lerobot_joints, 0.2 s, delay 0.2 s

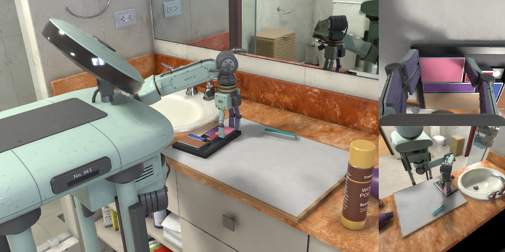R joints -68 111 69 99 -115 -106 41, 667 109 46, 0 0 -100, -98 -18 0, 70. Torso joints 562. Base. Camera -269 -825 673, 57 71 -42, 76 -65 -6
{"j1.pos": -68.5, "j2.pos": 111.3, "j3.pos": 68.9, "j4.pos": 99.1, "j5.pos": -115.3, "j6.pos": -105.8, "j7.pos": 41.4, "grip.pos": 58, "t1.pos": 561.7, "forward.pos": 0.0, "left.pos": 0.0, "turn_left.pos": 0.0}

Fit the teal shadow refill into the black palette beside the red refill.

{"j1.pos": -68.4, "j2.pos": 111.2, "j3.pos": 69.0, "j4.pos": 98.9, "j5.pos": -115.2, "j6.pos": -105.9, "j7.pos": 41.5, "grip.pos": 71, "t1.pos": 561.6, "forward.pos": -0.2, "left.pos": 0.2, "turn_left.pos": 0.0}
